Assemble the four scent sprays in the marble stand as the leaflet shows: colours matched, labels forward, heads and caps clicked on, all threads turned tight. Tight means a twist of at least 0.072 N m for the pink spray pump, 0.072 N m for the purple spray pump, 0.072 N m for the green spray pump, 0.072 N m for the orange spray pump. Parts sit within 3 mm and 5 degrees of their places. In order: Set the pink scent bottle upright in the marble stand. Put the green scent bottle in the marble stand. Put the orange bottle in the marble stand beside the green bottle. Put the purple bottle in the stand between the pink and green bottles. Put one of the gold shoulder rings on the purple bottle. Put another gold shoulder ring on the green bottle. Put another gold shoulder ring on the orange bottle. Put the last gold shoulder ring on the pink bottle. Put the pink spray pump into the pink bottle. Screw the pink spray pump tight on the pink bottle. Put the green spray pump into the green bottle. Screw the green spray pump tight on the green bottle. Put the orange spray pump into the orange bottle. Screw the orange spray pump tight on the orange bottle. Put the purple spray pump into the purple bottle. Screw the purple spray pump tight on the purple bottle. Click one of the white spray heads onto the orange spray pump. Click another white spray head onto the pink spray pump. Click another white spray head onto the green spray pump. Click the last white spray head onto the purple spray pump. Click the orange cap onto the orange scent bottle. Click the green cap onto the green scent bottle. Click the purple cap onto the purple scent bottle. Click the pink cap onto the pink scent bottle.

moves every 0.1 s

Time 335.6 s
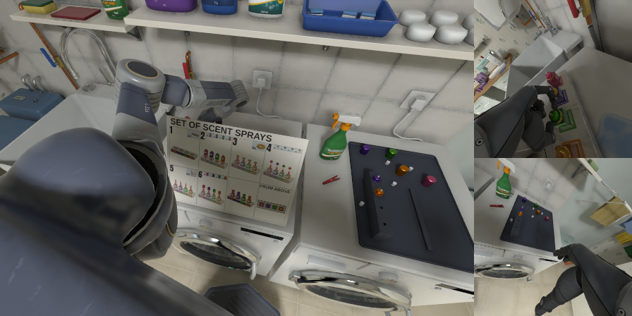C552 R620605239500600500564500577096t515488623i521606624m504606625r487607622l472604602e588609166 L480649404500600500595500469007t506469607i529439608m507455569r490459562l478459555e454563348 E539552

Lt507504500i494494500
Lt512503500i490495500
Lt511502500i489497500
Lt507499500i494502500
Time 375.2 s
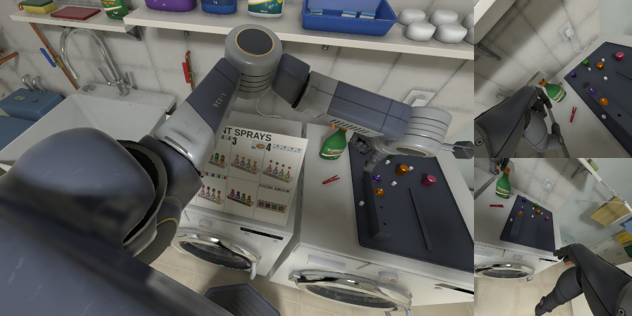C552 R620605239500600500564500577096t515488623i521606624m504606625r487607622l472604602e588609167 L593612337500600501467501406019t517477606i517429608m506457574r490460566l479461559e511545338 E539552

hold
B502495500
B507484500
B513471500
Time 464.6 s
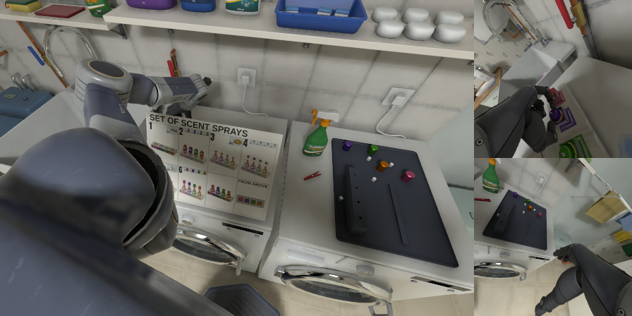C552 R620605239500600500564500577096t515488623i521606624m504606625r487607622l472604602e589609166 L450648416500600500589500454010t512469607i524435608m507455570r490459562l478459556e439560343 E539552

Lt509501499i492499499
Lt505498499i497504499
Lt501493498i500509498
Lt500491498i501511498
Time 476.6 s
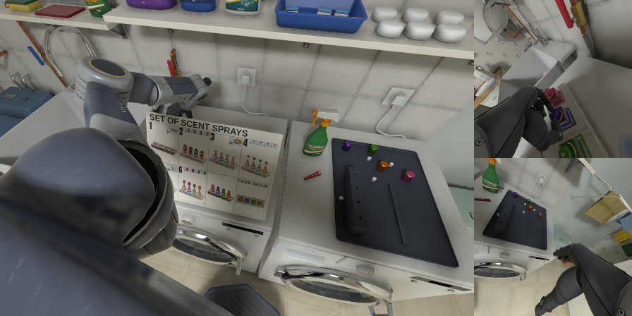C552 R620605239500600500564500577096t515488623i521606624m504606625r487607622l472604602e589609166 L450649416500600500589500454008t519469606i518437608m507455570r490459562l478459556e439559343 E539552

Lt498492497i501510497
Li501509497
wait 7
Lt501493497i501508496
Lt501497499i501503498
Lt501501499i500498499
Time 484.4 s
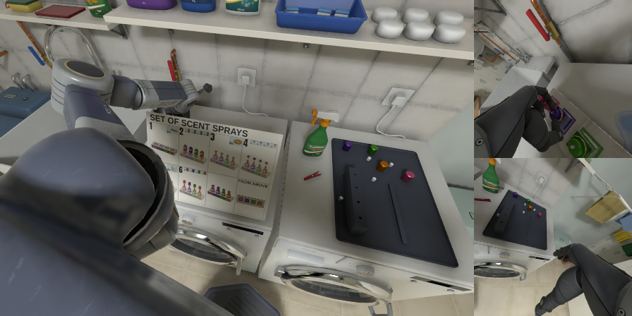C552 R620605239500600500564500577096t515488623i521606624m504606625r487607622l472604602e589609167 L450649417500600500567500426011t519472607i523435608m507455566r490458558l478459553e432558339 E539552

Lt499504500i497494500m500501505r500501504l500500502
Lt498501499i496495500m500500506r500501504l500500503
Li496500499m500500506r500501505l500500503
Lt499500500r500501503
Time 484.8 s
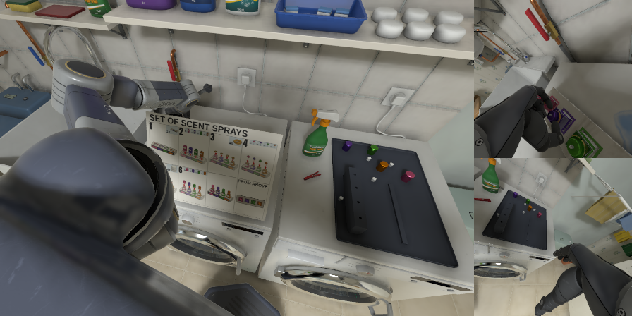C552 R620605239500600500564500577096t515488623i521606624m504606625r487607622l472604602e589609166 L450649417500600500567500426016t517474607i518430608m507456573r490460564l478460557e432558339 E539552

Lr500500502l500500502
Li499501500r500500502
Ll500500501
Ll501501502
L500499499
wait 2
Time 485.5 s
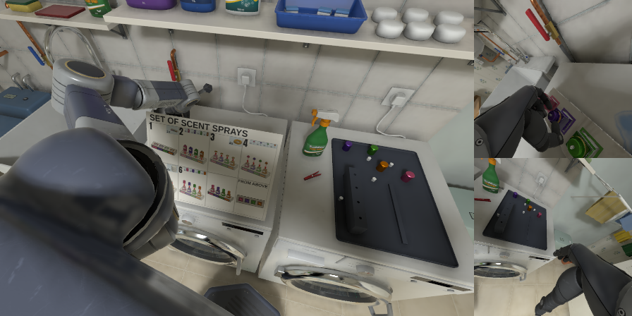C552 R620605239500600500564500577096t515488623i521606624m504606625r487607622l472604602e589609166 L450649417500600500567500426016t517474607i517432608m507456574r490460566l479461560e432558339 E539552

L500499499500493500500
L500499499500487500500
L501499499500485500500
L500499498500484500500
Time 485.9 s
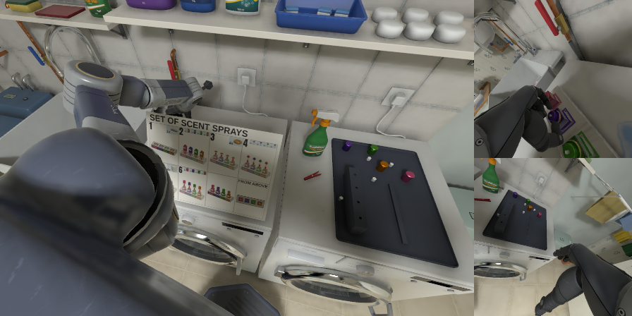C552 R620605239500600500564500577096t515488623i521606624m504606625r487607622l472604602e589609166 L450649417500600500580500440016t517474607i517432608m507456574r490460566l479461560e435560341 E539552

L500499498500484500500
L500499499500485500500
L500499499500485500500e515503507
L500500498500484500500
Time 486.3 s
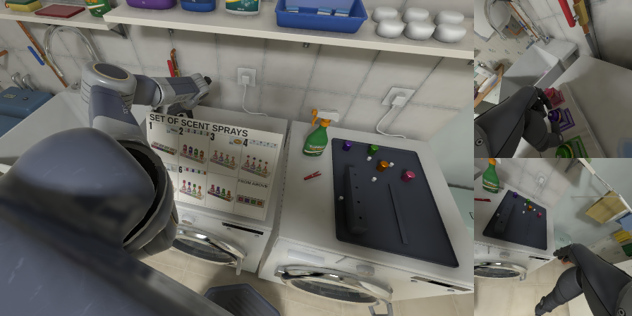C552 R620605239500600500564500577096t515488623i521606624m504606625r487607622l472604602e589609166 L450649417500600500592500460016t517474607i517432608m507456574r490460566l479461560e440561344 E539552

L500499499500484500500
L500499499500486500500
L500499498500492500500
L500499498500497500500
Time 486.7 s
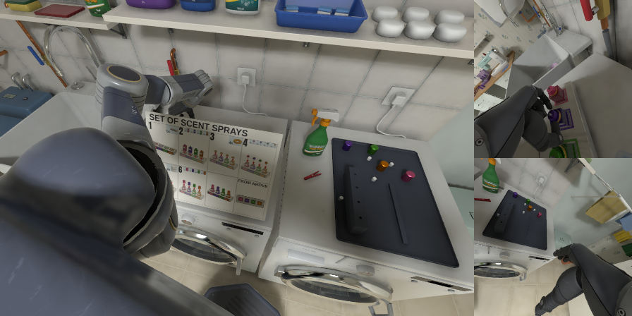C552 R620604238500600500564500577096t515488623i521606624m504606625r487607622l472604602e589609166 L450649416500600500597500476016t517474607i517432608m507456574r490460566l479461560e445564345 E539552

hold
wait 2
Lt500496500i500504500
Lt500495500i500505500
hold
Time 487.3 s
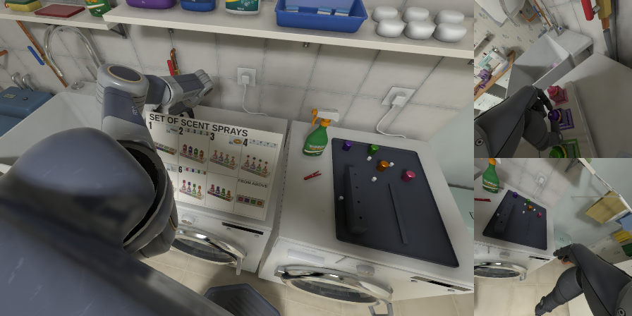C552 R620604239500600500564500577096t515488623i521606624m504606625r487607622l472604602e589609166 L450649416500600500597500476011t517472607i517435608m507456574r490460566l479461560e445564346 E539552

Li500505500
Lt500498500i500501500m499500501
Lt500500499i500503499r500500499
Lt501492495i502510494m500500498r500500497l500500498
Lt502485492i504516491m500500497
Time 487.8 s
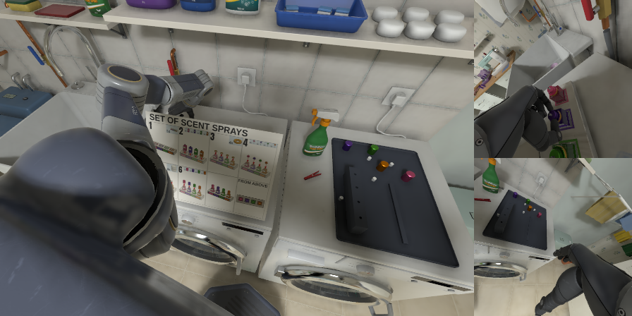C552 R620604239500600500564500577096t515488623i521606624m504606625r487607622l472604602e589609166 L450649416500600500597500476007t517469606i518438607m506456574r490460565l479461559e445564346 E539552

Lt502483491i503516490m500500497r500500497l501500497
Lt502482491i501518490m500500497r500500497
L500499499501501500500m500500497r500500497l501500498
L500499499500507500500i498519489m500500497r500500497l500500498
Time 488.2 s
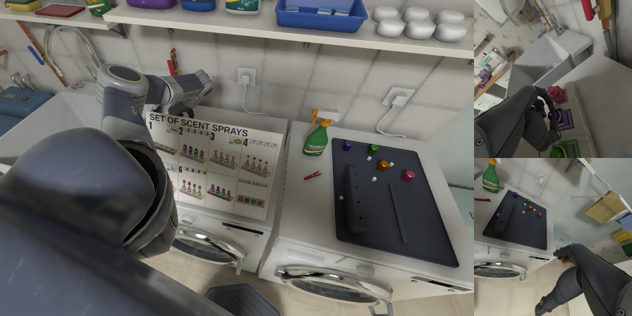C552 R620604239500600500564500577096t515488623i521606624m504606625r487607622l472604602e589609166 L450649417500600500597500476006t516468606i520438608m506456569r490460562l479460556e445564345 E539552

L500499499500513500500t504482490m500500497r500500497l500500498
L500499498500515500500
L499500498500515500500m500500497r500499497l500499498e488491494
L499500499500516500500
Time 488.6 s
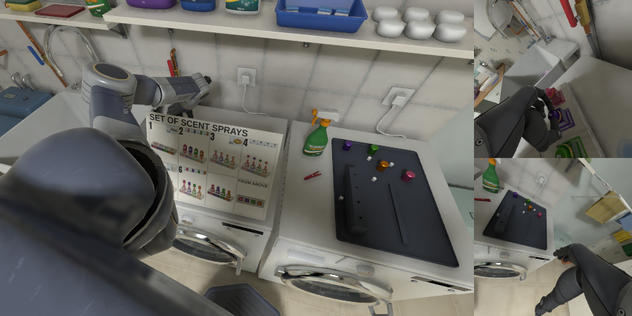C552 R620605238500600500564500577096t515488623i521606624m504606625r487607622l472604602e589609166 L450649417500600500590500456006t518468606i519438608m506456566r491460559l479460554e440561343 E539552

L500500499500516500500m500500497l500499498
L500500499500515500500
L500500499500515499500m500499498r499499499l500499498
L500500499500516499500
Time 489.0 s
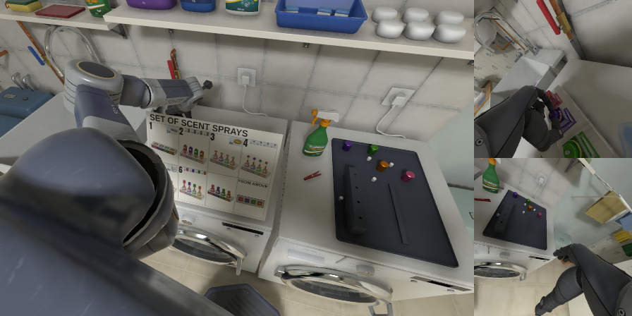C552 R620605239500600500564500577096t515488623i521606624m504606625r487607622l472604602e589609167 L450649417500600500577500436006t521468606i519438608m506456563r490459557l479459552e434559341 E539552

L500500499501515500500
L501500499501510500500r500498499
hold
hold
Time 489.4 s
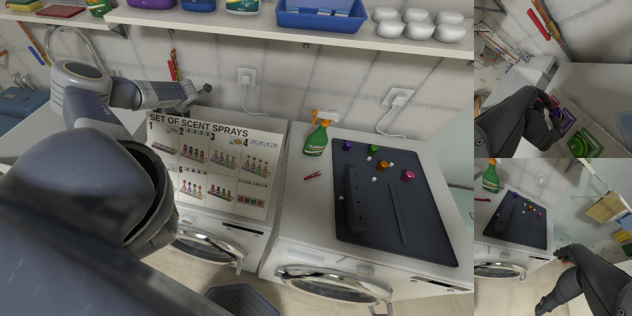C552 R620605239500600500564500577096t515488623i521606624m504606625r487607622l472604602e589609167 L450649417500600500567500426006t523468606i519438608m506455563r490457556l478458551e431559339 E539552

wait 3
Lt496482490i503520487
hold
hold
Lt498491495i502511494
Lt501500500i500501500
Lt500502500i500499500
Lt501503501i500497500
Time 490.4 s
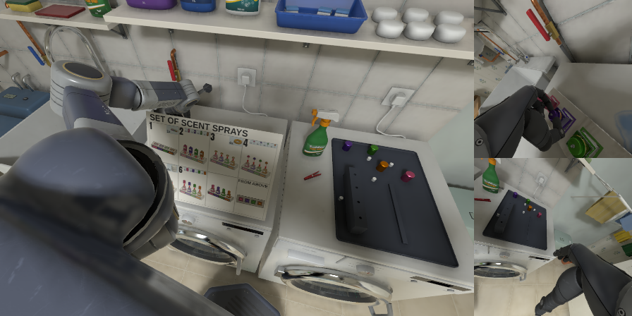C552 R620605239500600500564500577096t515488623i521606624m504606625r487607622l472604602e589609167 L450649417500600500567500426008t523469606i518437608m506455563r490457556l478458551e431559338 E539552

Lt500504500i500496500
Lt498505501i499494500m500501503r500501502l500501501
Lt496503500i499495500m500501507r500503503l500502505
Lt495502500i498495500m500501508r500502506l500501504
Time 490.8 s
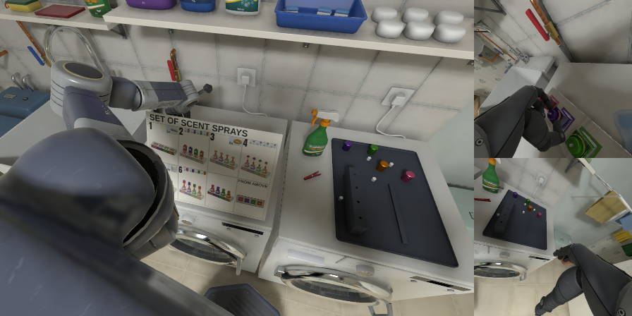C552 R620605239500600500564500577096t515488623i521606624m504606625r487607622l472604602e589609167 L450649416500600500567500426015t521474607i518431608m506456567r490459558l478460553e431559338 E539552

Li499499499m500500506r500501504l501502504
Li500501500m500500505l501501504
Lt499500500r500500502l501501504
Li500501500r500500502
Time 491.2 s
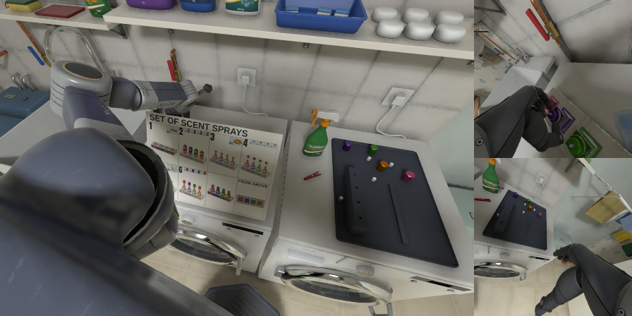C552 R620605239500600500564500577096t515488623i521606624m504606625r487607622l472604602e589609166 L450649417500600500567500426015t518474607i517431608m506457574r490460562l479461558e431559338 E539552

Lm500500501r500500502
Lr500500502l500500501
Lr500500502
Lr500500502
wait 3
L500498499
L500492499e501492500
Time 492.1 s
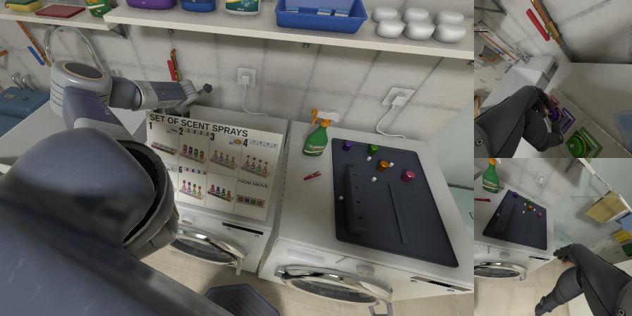C552 R620605239500600500564500577096t515488623i521606624m504606625r487607622l472604602e589609166 L450649417500600500567500426015t518474607i517432608m506457574r490460566l479461559e431559338 E539552

L500485498
L505477497
L511471495
L523469490500501500500e503480500
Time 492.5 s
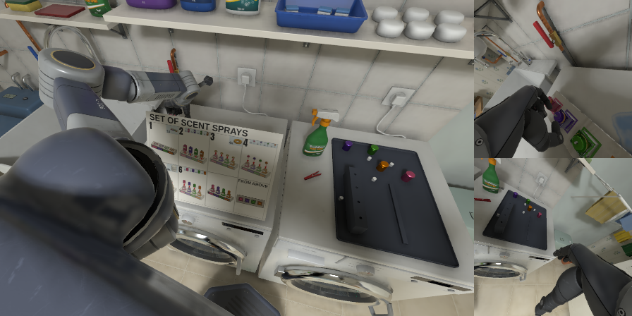C552 R620605239500600500564500577096t515488623i521606624m504606625r487607622l472604602e589609166 L453640416500600501567501426015t518474607i517432608m506457574r490460566l479461559e430552338 E539552

L536470486500502500500e509478503
L544475484500503500500e514481506
L548480483499503500500e517488508
L549485482499503500500e520490509
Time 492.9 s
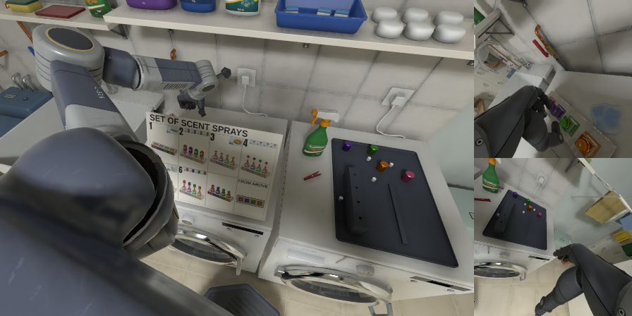C552 R620605239500600500564500577096t515488623i521606624m504606625r487607622l472604602e589609167 L470629409500600501564500423015t518474607i517432608m506457574r490460566l479461559e435544340 E539552

L549488481500503500500e519500510
L550490481500503500500e519507511
L549491480499503500500
L549491479499504500500
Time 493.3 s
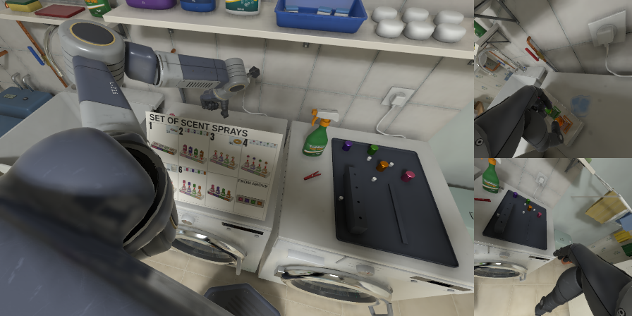C552 R620605239500600500564500577096t515488623i521606624m504606625r487607622l472604602e589609166 L492624401500600500561501421015t518474607i517432608m506457574r490460566l479461559e444544344 E539552

L548491477500505500500e529498510
L547490476500505499500e528496508
L547488475500505499500e530496507
L546487474500505500500e531497506
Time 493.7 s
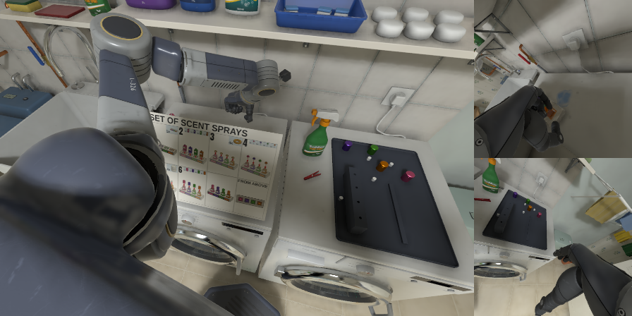C552 R620605239500600500564500577096t515488623i521606624m504606625r487607622l472604602e589609166 L513620391500600501555500416015t518474607i517432608m506457574r490460566l479461559e456543347 E539552

L545488473500506500500e532497505
L544488472500506500500e532496503
L543487471500507500500e533498502
L543486470500507500500e534498500
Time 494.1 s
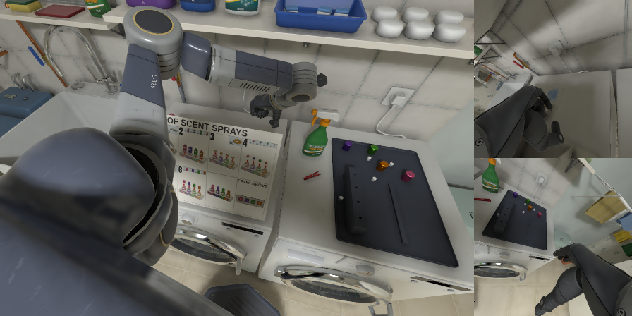C552 R620605238500600500564500577096t515488623i521606624m504606625r487607622l472604602e588609166 L533614379500600501546501411015t518474607i517432608m506457574r490460566l479461559e470542349 E539552

L542486470500507500500e534495498
L541486470499507500500e537489494
L541485469499507500500e536492493
L541485468500507500500e535496492
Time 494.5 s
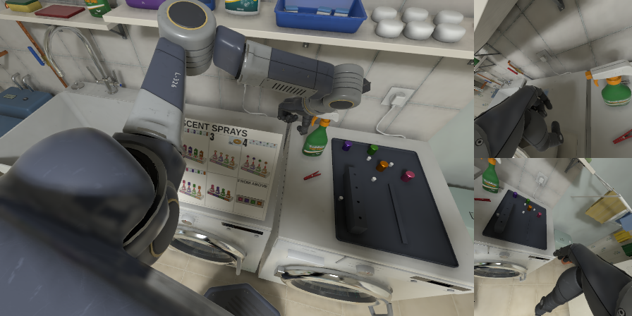C552 R620605238500600500564500577096t515488623i521606624m504606625r487607622l472604602e588609167 L551608365500600500537500407015t518474607i517432608m506457574r490460566l479461559e486538347 E539552

L539486468500508499500e534496490
L535487472500507499500
L529488476500506500500
L521490481500505500500
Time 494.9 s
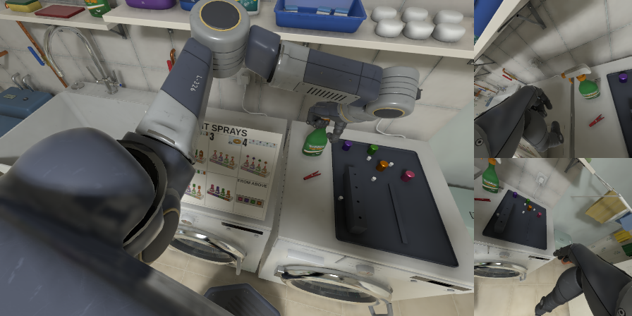C552 R620605239500600500564500577096t515488623i521606624m504606625r487607622l472604602e588609167 L567603353500600500527500404015t518474607i517432608m506457574r490460566l479461559e499537342 E539552

L514493487500503500500
L507496494
L501499498500501499500
hold
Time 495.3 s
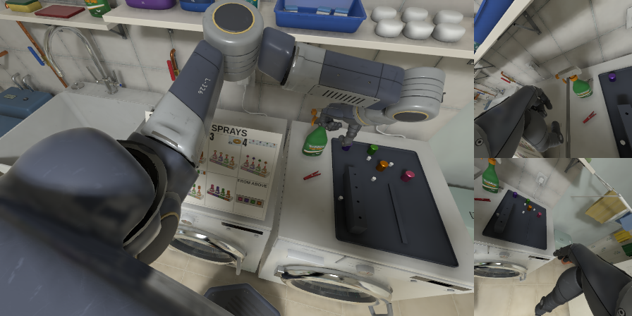C552 R620605239500600500564500577096t515488623i521606624m504606625r487607622l472604602e588609167 L572601349500600500524501403015t518474607i517432608m506457574r490460566l479461559e503537341 E539552

hold
hold
hold
L498500500
L497500500
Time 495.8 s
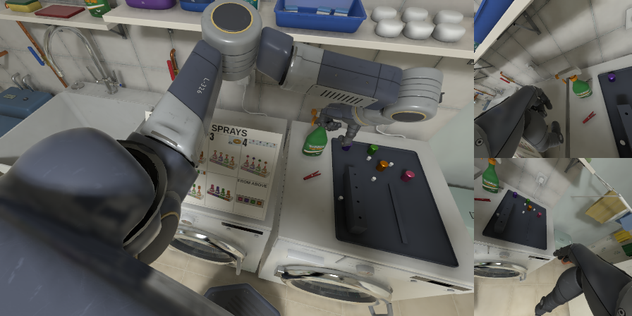C552 R620605239500600500564500577096t515488623i521606624m504606625r487607622l472604602e588609167 L571601349500600501524500403015t518474607i517432608m506457574r490460566l479461559e502537341 E539552

hold
hold
hold
B502496495
B508485483
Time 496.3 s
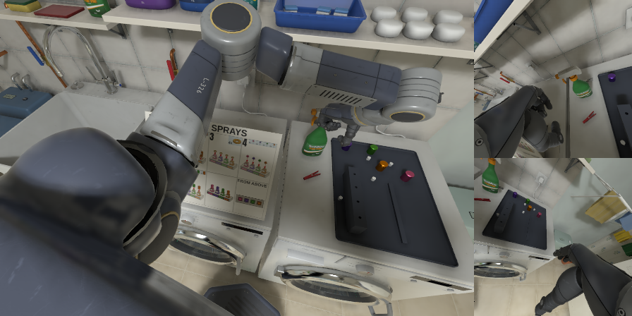C552 R620604238500600500564500577096t515488623i521606624m504606625r487607622l472604602e589609166 L571601349500600500524500403015t518474607i517432608m506457574r490460566l479461559e503537341 E539552

B516472467
B521462454
B523458449
B521461454
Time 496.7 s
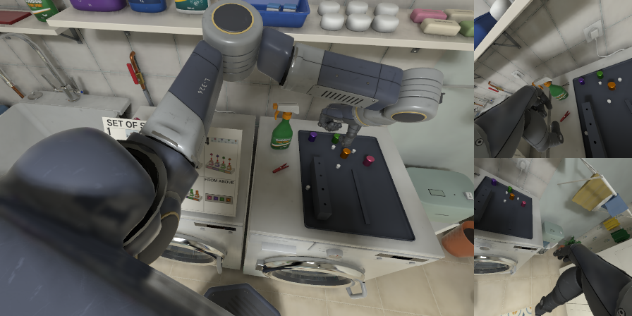C552 R621605238500600500564500577096t515488623i521606624m504606625r487607622l472604602e588609166 L572601349500600500524500403015t518474607i517432608m506457574r490460566l479461559e503537340 E539552

B515472467
B507486483
B506492489
B513486480
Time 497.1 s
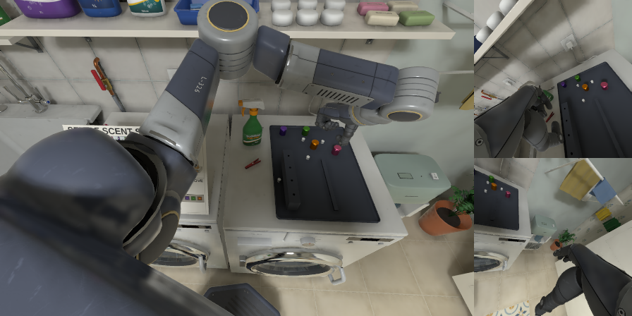C551 R619605239500600500564500577096t515488623i521606624m504606625r487607622l472604602e588609168 L570601350500600501524501403015t518474607i517432608m506457574r490460566l479461559e500537342 E539552

B523474464
B529464453
B531462451
B528466457
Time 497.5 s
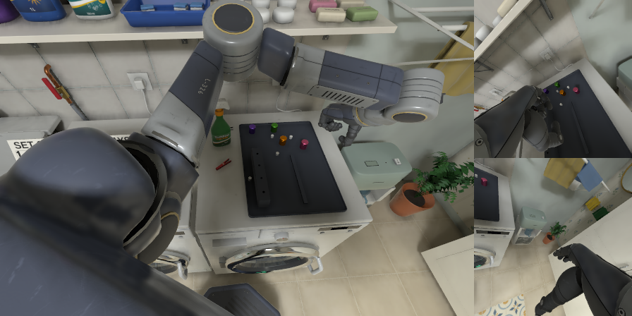C552 R621605238500600500564501577096t515488623i521606624m504606625r487607622l472604602e588609166 L572601349500600500524500403015t518474607i517432608m506457574r490460566l479461559e502537340 E539552

B519477470
B507491488
hold
hold
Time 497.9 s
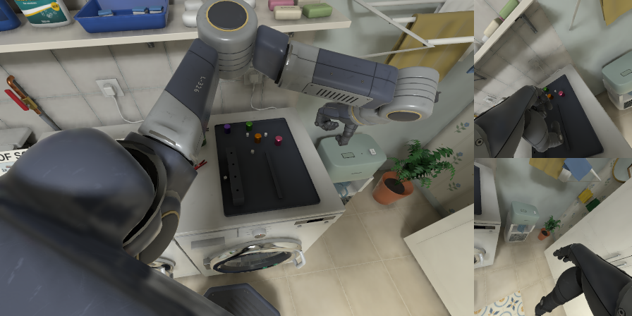C552 R618605239500600500564500577096t515488623i521606624m504606625r487607622l472604602e587609167 L569601350500600501524501403015t518474607i517432608m506457574r490460566l479461559e499537342 E539552

hold
hold
hold
hold
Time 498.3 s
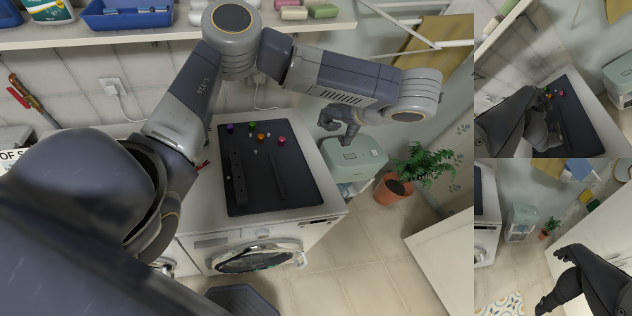C552 R620605239500600500564500577096t515488623i521606624m504606625r487607622l472604602e588609167 L571601349500600500524500403015t518474607i517432608m506457574r490460566l479461559e502537341 E539552

hold
hold
hold
L494505505500498500500
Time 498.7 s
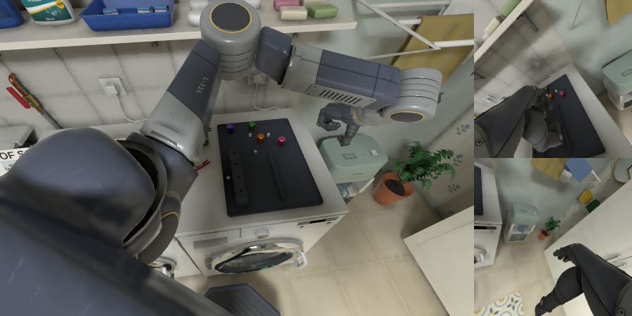C552 R620604238500600500564500577096t515488623i521606624m504606625r487607622l472604602e589609167 L571601349500600501524500403015t518474607i517432608m506457574r490460566l479461559e503537341 E539552

L490511511500495500500t500497499i501503499m500500499
L483517517500492500500t499499500i500502500m500499500
L477521522500490500500t500496499i501503499m500500499r500500499l500500499
L472524526500489500500t500501500i500500501m500500501r500500501l500499500e485510508
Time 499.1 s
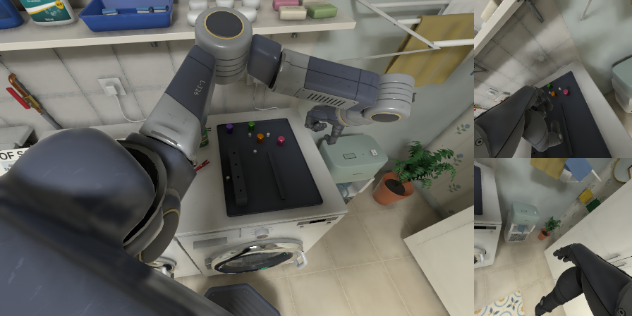C552 R620605239500600500564500577096t515488623i521606624m504606625r487607622l472604602e588609167 L564608357500600500534500406012t517472606i518434607m506456574r490460566l479461559e498541344 E539552

L468527528500488500500t500501500e483510508
L467528528500488499500r500500501l500500501
L466529528500488500500
L466528527500489500500
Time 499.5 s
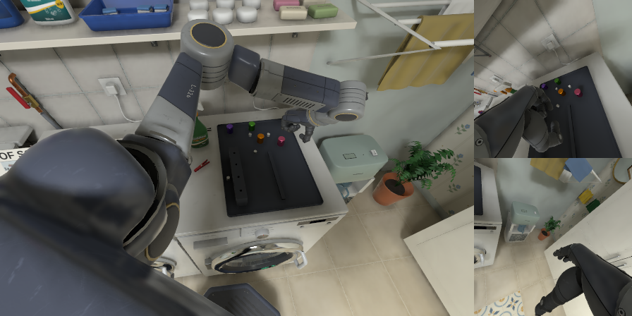C552 R620605238500600500564500577096t515488623i521606624m504606625r487607622l472604602e589609166 L551620369500600500551500414013t517473606i518433608m506457574r490460567l478461560e490547348 E539552

L465528526500490500500e479514506
L464529525500492500500e480513505
L464530523501492500500e482514504
L467532521501492500500e486517503
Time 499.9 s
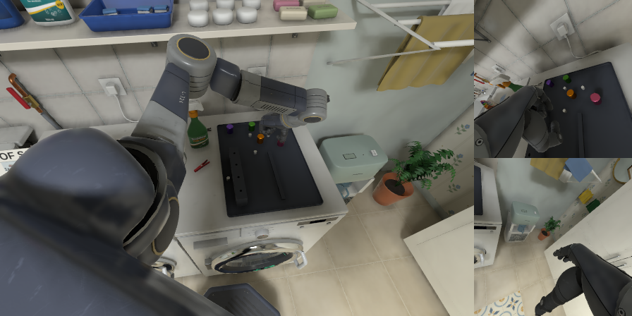C552 R620605238500600500564500577096t515488623i521606624m504606625r487607622l472604602e588609166 L536634380500600500562500422013t517473606i518433608m506457574r490460567l478461560e481554350 E539552

Re503500500 L470535520500493500500e488519502
L475538516500495500500e493523501
Re503500500 L481537512500496500500e497523500
L488531507e501519499
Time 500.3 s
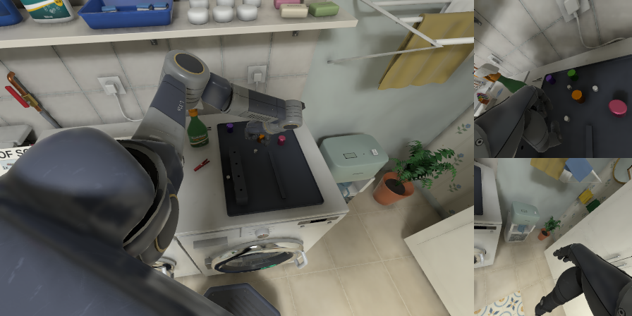C552 R620604238500600500564500577096t515488623i521606624m504606625r487607622l472604602e589608166 L526649388500600500568500427013t517473606i518433608m506457574r490460567l478461560e477562350 E539552

L493526503501499500500e503516498
L496518501501499500500e503513498
L498510500e504507499
hold
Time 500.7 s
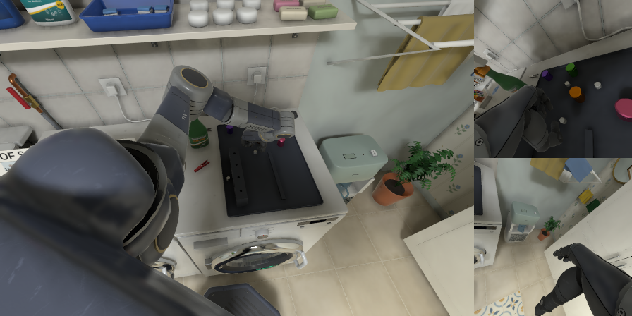C552 R620605238500600500564500577096t515488623i521606624m504606625r487607622l472604602e588609166 L524659389500600500570500428013t517473606i518433608m506457574r490460567l478461560e478568350 E539552

L500501499
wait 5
L500499499
hold
hold
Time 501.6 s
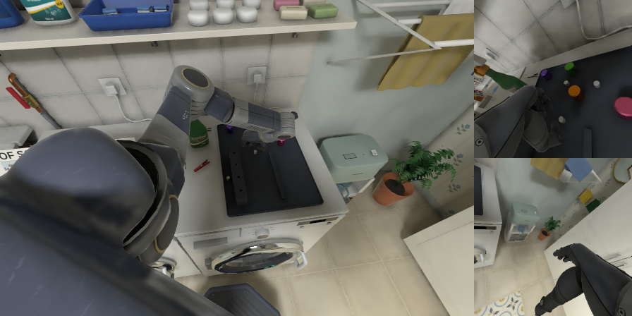C552 R620605238500600500564500577096t515488623i521606624m504606625r487607622l472604602e589609166 L524659389500600500570500428013t517473606i518433608m506457574r490460567l478461560e478568350 E539552

hold
L500503499
L501508499
L501512499
L501514499
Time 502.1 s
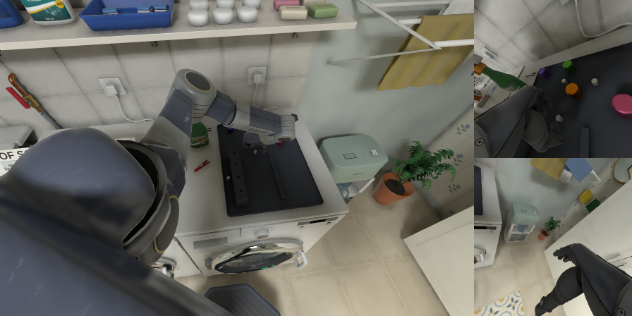C552 R620605238500600500564500577096t515488623i521606624m504606625r487607622l472604602e589609166 L525662389500600500570500428013t517473606i518433608m506457574r490460567l478461560e480570349 E539552

L500514499
L499512500
L499508499
L499504499
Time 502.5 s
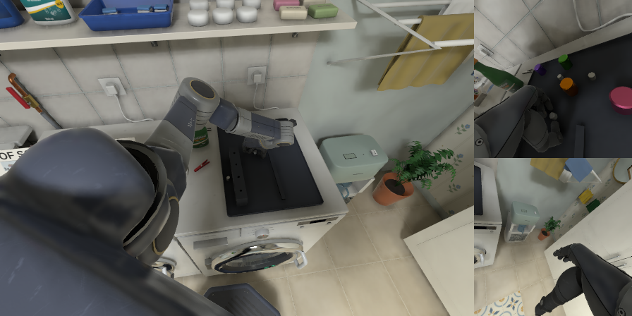C552 R620605238500600500564500577096t515488623i521606624m504606625r487607622l472604602e589609166 L525667389500600500570500428013t517473606i518433608m506457574r490460567l478461560e481574348 E539552

hold
hold
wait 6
Lt500495500i500505500
hold
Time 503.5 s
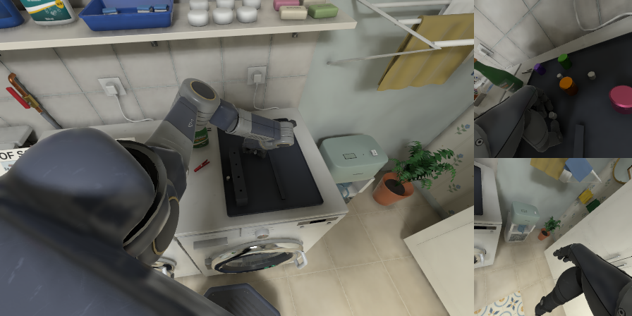C552 R620605238500600500564500577096t515488623i521606624m504606625r487607622l472604602e589609166 L525668389500600500570500428010t517471606i518436608m506457574r490460567l478461560e481574348 E539552

L499500500i500506500
Li501506500
Lt500499500i501506500
Lt500498500i501506499
